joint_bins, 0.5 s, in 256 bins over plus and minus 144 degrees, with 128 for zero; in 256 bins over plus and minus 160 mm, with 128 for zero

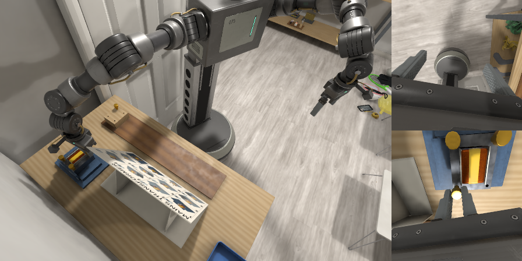R joints 122 55 111 76 45 28 11, 209 -803 98, -1 0 -100, -86 -51 1, 18. L joints 118 -2 -120 63 -75 39 152, 611 70 279, 0 0 -100, 0 -100 0, 110. Torso joints 744. Base. Camera 785 -710 901, -45 36 -82, 54 84 7

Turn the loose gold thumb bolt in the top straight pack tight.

138 130 131 130 113 132 170 0 128 128 128 128 128 128 128 255 128 128 128 128
